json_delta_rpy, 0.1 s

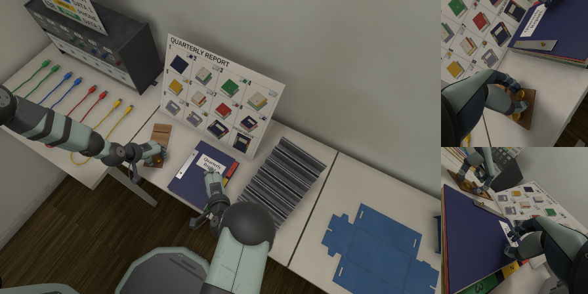R 497 12 43, 35 30 -89, 69 56 46, 16, tips 13 27 103, 20 55 106, 5 55 105, -8 33 56. L 478 222 21, -1 0 -100, -95 30 1, 29, tips 13 -19 105, 20 -60 105, 5 -61 106, -9 -33 56. Base. Camera 306 -150 841, 36 22 -91, 48 -88 -2

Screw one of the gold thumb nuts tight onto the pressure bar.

{"right": {"grip": 0.57}, "left": {"grip": 0.26, "thumb": {"thumb_x": 0.1, "thumb_y": -2.9, "thumb_z": 0.0}, "index": {"index_x": 0.0, "index_y": 2.6, "index_z": 0.0}, "middle": {"middle_x": 0.0, "middle_y": 2.5, "middle_z": 0.0}}}
